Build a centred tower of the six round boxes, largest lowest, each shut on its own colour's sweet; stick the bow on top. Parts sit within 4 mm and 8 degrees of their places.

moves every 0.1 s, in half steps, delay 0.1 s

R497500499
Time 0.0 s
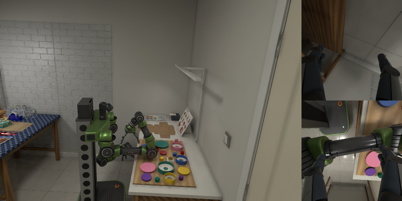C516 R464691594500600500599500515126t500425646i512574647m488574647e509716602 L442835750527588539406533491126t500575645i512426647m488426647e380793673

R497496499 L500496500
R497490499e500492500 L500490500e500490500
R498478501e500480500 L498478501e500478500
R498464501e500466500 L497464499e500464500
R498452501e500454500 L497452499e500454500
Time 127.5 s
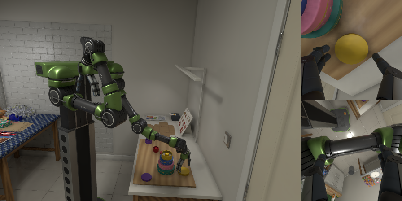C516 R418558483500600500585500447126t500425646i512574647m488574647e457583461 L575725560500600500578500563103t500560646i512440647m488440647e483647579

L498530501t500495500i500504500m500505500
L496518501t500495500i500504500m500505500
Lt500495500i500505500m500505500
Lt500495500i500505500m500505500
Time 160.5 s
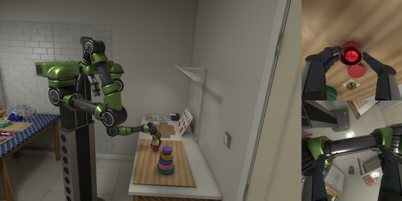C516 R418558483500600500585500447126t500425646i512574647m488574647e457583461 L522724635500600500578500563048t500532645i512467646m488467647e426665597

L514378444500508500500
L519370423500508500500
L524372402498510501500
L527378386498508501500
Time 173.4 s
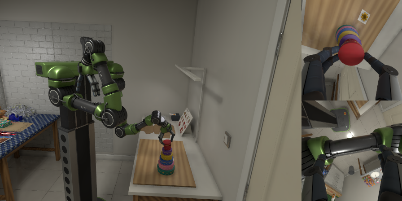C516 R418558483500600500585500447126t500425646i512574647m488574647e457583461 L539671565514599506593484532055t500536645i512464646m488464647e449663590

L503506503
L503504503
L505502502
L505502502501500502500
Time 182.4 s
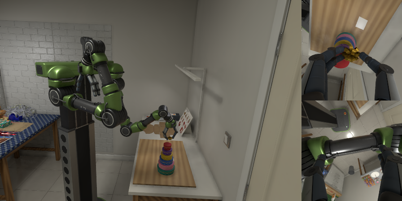C516 R418558483500600500585500447126t500425646i512574647m488574647e457583461 L545667576501600500597499526037t500527645i512474646m488474647e459661591

L479518448498502501500
L489524474
L493520492
hold
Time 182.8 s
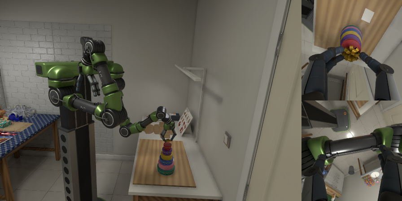C516 R418558483500600500585500448126t500425646i512574647m488574647e457583461 L541668565500600500597500525037t500527645i512474646m488474647e457661589

hold
L498500501
hold
hold
L497506499
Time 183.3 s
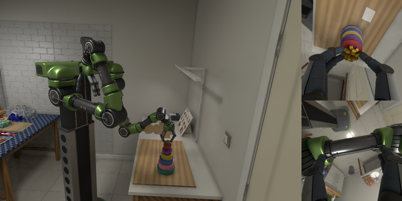C516 R418558483500600500585500447126t500425646i512574647m488574647e457583461 L540670565500600500597500524037t500527645i512474646m488474647e456661589

L497514499
L497520499
L498520501
L498518501
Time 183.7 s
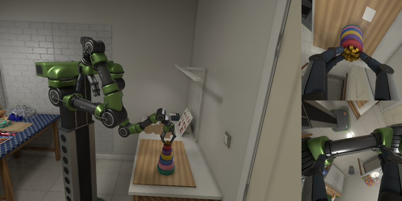C516 R418558483500600500585500447126t500425646i512574647m488574647e457583461 L540672565500600500597500524037t500527645i512474646m488474647e456661589

L498516501
L498512501
hold
hold
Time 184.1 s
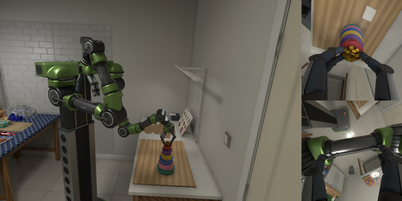C516 R417558483500600500585500447126t500425646i512574647m488574647e457583461 L540673565500600499597500524037t500527645i512474646m488474646e455662590

hold
L498504501
L498494501
L498490501
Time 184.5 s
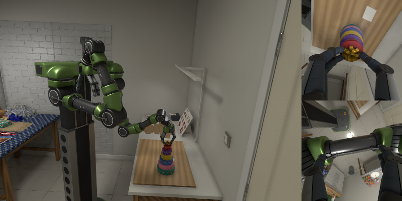C516 R417558483500600500585500447126t500425646i512574647m488574647e457584461 L540673565500600500597500524037t500527645i512474646m488474646e455662590

L498486501
hold
hold
hold
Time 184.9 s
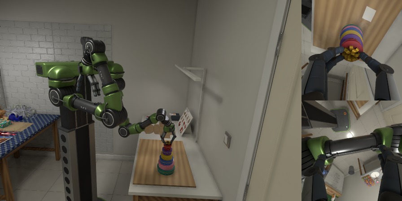C516 R418558483500600500585500447126t500425646i512574647m488574647e457583461 L541671565500600500597500524037t500527645i512473646m488474647e456661589

hold
hold
hold
L498504501
L498506501
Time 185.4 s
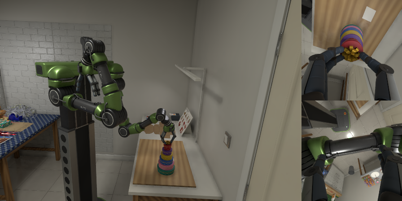C516 R418558483500600500585500447126t500425646i512574647m488574647e457583461 L540671565500600500597500524037t500527645i512473646m488474647e456661589

L496508501
hold
hold
hold
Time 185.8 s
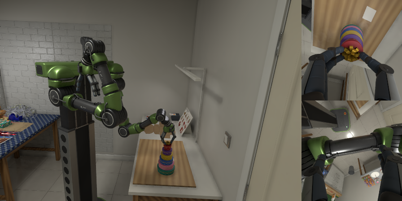C516 R418558483500600500585500447126t500425646i512574647m488574647e457583461 L540672565500600500597500525037t500527645i512473646m488474647e455662589

L498500501
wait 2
Lt500497499i500502500m500503499
Lt500499500i500501500m500501500
Lt500502500i500499500m500498500
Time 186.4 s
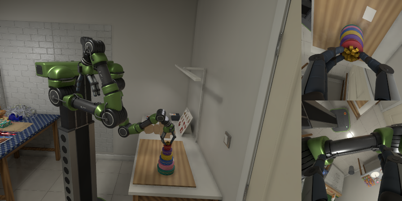C516 R418558483500600500585500447126t500425646i512574647m488574647e457583461 L540672565500600500597500524037t500527645i512473646m488473647e455662590

Lt500503500i500497500m500497500
Lt500504500i500496500m500496500
Lt500508500i500492500m500492500
Lt500515500i500485500m500485500
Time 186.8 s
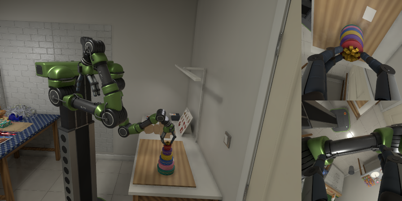C516 R418558483500600500585500447126t500425646i512574647m488574647e457583461 L540672565500600500597500524044t500531645i512470647m488470647e455662590

Li500487500
L498498501
hold
hold
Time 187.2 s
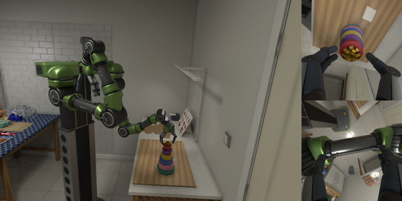C516 R418558483500600500585500447126t500425646i512574647m488574647e457583461 L540672565500600500597500524071t500545645i512457647m488457647e455662590

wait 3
L498496501
L498492501
L498478501
L496460501
L481446500
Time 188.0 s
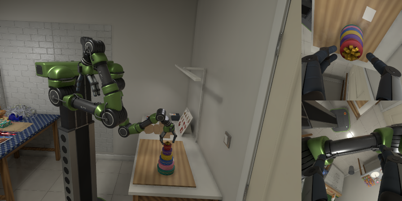C516 R418558483500600500585500447126t500425646i512574647m488574647e457583461 L540671565500600500597500524072t500545645i512456647m488456647e456661589

L456440501
L425448499503500501500
L404460499
L391474499
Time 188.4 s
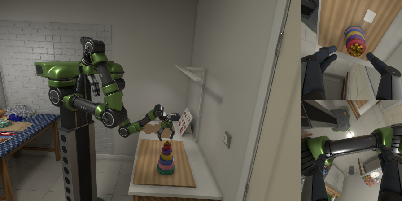C516 R418558483500600500585500447126t500425646i512574647m488574647e457583461 L534663565500600500597500525072t500545645i512456647m488456647e456661588

L387484499
L391490499
L399494498
L419496500
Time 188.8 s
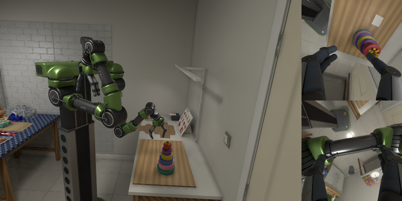C516 R417558483500600500585500447126t500425646i512574647m488574647e457583461 L518660565500600501597500525072t500545645i512456647m488456647e447663591

L439498501
L460500502
hold
hold
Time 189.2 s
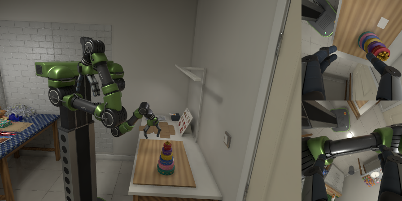C516 R418558483500600500585500447126t500425646i512574647m488574647e457583461 L509660564500600501597500525072t500545645i512456647m488456647e440664594

hold
hold
L498498501
hold
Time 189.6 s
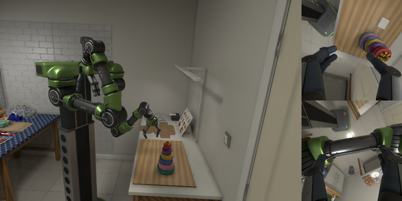C516 R418558483500600500585500447126t500425646i512574647m488574647e457583461 L508660564500600501597500525072t500545645i512456647m488456647e440664594

hold
hold
hold
hold
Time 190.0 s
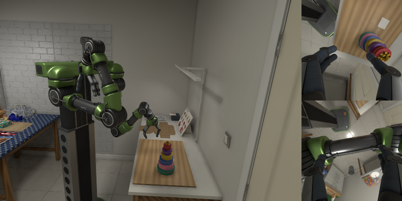C516 R418558483500600500585500447126t500425646i512574647m488574647e457583461 L508660564500600501597500525072t500545645i512456647m488456647e440664594

done
